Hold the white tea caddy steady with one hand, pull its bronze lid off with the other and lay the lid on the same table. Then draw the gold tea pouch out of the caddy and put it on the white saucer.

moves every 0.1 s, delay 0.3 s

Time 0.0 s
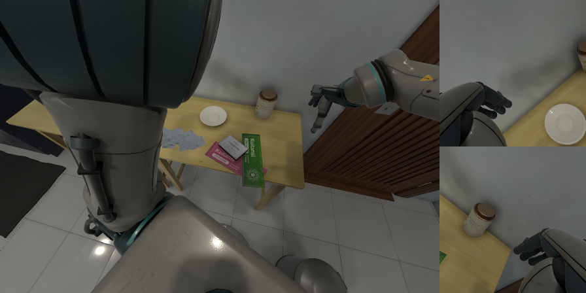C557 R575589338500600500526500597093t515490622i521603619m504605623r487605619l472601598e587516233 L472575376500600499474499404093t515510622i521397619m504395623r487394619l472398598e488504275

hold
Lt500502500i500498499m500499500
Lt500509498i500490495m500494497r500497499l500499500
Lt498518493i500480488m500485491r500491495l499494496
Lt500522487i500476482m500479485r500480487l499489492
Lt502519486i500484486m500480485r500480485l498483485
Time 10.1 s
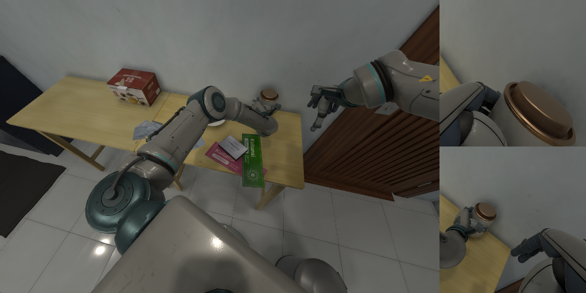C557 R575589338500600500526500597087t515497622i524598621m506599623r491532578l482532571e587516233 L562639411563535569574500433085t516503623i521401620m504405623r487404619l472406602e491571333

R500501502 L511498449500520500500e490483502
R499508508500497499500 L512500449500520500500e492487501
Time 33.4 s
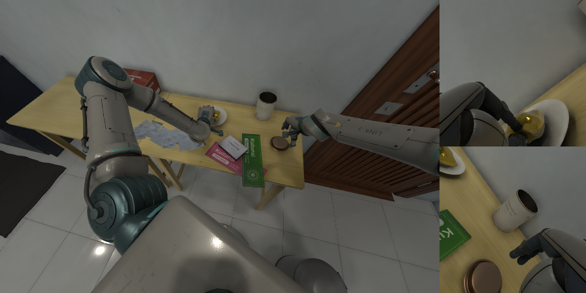C557 R572630349511599500496500600078t515501622i524594622m506594623r492531578l482532570e590536254 L490651396507585553489553416000t522459621i521444621m505471574r492474567l481471566e433556332

hold
Lt499509500i500491501
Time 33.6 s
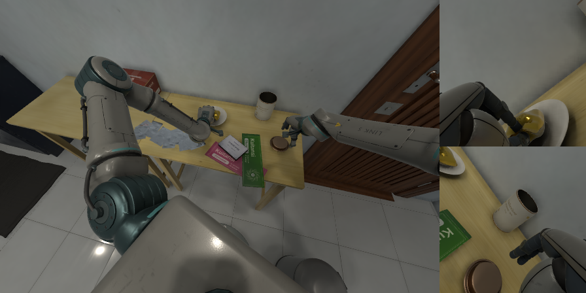C557 R572630349511599500496500600078t515501622i524594622m506594623r492531578l482532570e590536254 L490651396507585553489553416000t524460622i521445621m505471574r492474567l481471566e433556332

Li500496500
Li500497500
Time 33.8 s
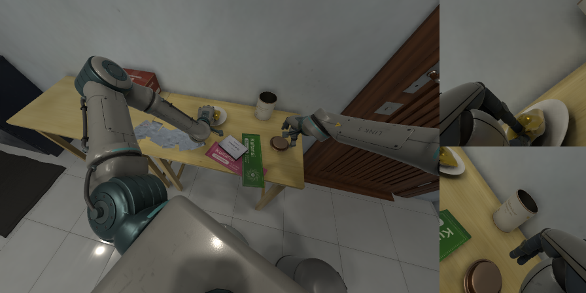C557 R572630349511599500496500600078t515501622i524594622m506594623r492531578l482532570e590536254 L490651396507585553489553416000t522469622i521437623m505471574r492474567l481471566e433556332

Li500499499
hold
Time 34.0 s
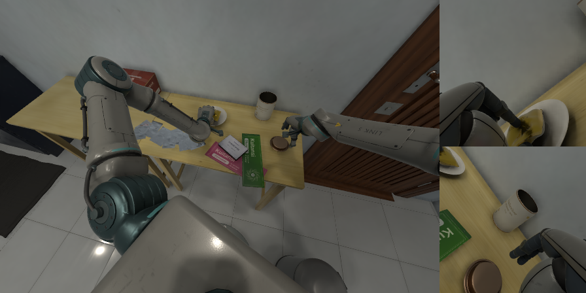C557 R572630349511599500496500600078t515501622i524594622m506594623r492531578l482532570e590536254 L490651396507585553489553416008t521474622i521432623m505471574r492474567l481471566e433556332

Li500501500
hold
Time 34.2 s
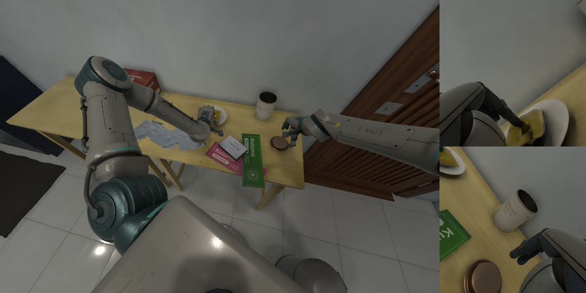C557 R572630349511599500496500600078t515501622i524594622m506594623r492531578l482532570e590536254 L490651396507585553489553416009t521475622i521431623m505471574r492474567l481471566e433556332

hold
hold
